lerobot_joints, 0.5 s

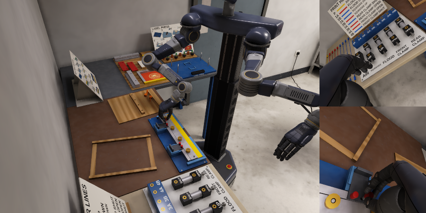R joints 26 58 -112 99 22 -97 124, 422 -104 83, 0 0 -100, 78 -63 0, 3, tips 16 38 124, 24 56 126, 7 55 125, -10 43 56, -22 42 51. L joints 26 87 90 72 -54 -107 -115, 401 560 274, 0 0 -100, -92 38 0, 96, tips 15 12 123, 21 -106 124, 4 -106 125, -13 -107 122, -28 -104 102. Torso joints 733. Base. Camera 1257 632 1014, -58 -55 -60, -68 73 -1
{"right_j1.pos": 26.4, "right_j2.pos": 57.6, "right_j3.pos": -112.0, "right_j4.pos": 98.8, "right_j5.pos": 22.5, "right_j6.pos": -97.1, "right_j7.pos": 124.0, "right_grip.pos": 3, "right_thumb_x.pos": 15.5, "right_thumb_y.pos": 37.7, "right_thumb_z.pos": 123.9, "right_index_x.pos": 24.2, "right_index_y.pos": 55.7, "right_index_z.pos": 125.6, "right_middle_x.pos": 6.5, "right_middle_y.pos": 55.3, "right_middle_z.pos": 125.3, "right_ring_x.pos": -10.3, "right_ring_y.pos": 42.7, "right_ring_z.pos": 56.0, "right_little_x.pos": -22.0, "right_little_y.pos": 41.5, "right_little_z.pos": 50.8, "left_j1.pos": 25.8, "left_j2.pos": 86.8, "left_j3.pos": 90.1, "left_j4.pos": 71.8, "left_j5.pos": -54.1, "left_j6.pos": -106.8, "left_j7.pos": -115.4, "left_grip.pos": 100, "left_thumb_x.pos": 15.1, "left_thumb_y.pos": 12.0, "left_thumb_z.pos": 123.1, "left_index_x.pos": 21.1, "left_index_y.pos": -105.7, "left_index_z.pos": 124.2, "left_middle_x.pos": 4.0, "left_middle_y.pos": -106.2, "left_middle_z.pos": 125.3, "left_ring_x.pos": -12.5, "left_ring_y.pos": -106.9, "left_ring_z.pos": 121.5, "left_little_x.pos": -28.1, "left_little_y.pos": -104.4, "left_little_z.pos": 102.2, "t1.pos": 733.0, "forward.pos": 0.0, "left.pos": 0.0, "turn_left.pos": 0.0}

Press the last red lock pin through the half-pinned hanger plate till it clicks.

{"right_j1.pos": 23.5, "right_j2.pos": 56.7, "right_j3.pos": -112.5, "right_j4.pos": 96.9, "right_j5.pos": 21.2, "right_j6.pos": -99.7, "right_j7.pos": 124.9, "right_grip.pos": 0, "right_thumb_x.pos": 17.1, "right_thumb_y.pos": 53.5, "right_thumb_z.pos": 117.8, "right_index_x.pos": 21.8, "right_index_y.pos": 46.9, "right_index_z.pos": 122.7, "right_middle_x.pos": 5.9, "right_middle_y.pos": 47.6, "right_middle_z.pos": 121.3, "right_ring_x.pos": -10.7, "right_ring_y.pos": 42.1, "right_ring_z.pos": 55.9, "right_little_x.pos": -21.6, "right_little_y.pos": 41.6, "right_little_z.pos": 50.6, "left_j1.pos": 25.7, "left_j2.pos": 86.8, "left_j3.pos": 90.0, "left_j4.pos": 71.8, "left_j5.pos": -54.1, "left_j6.pos": -106.8, "left_j7.pos": -115.4, "left_grip.pos": 100, "left_thumb_x.pos": 15.1, "left_thumb_y.pos": 12.0, "left_thumb_z.pos": 123.1, "left_index_x.pos": 21.1, "left_index_y.pos": -105.6, "left_index_z.pos": 124.2, "left_middle_x.pos": 4.0, "left_middle_y.pos": -106.2, "left_middle_z.pos": 125.3, "left_ring_x.pos": -12.5, "left_ring_y.pos": -106.9, "left_ring_z.pos": 121.5, "left_little_x.pos": -28.1, "left_little_y.pos": -104.4, "left_little_z.pos": 102.2, "t1.pos": 733.0, "forward.pos": 0.0, "left.pos": 0.0, "turn_left.pos": 0.0}
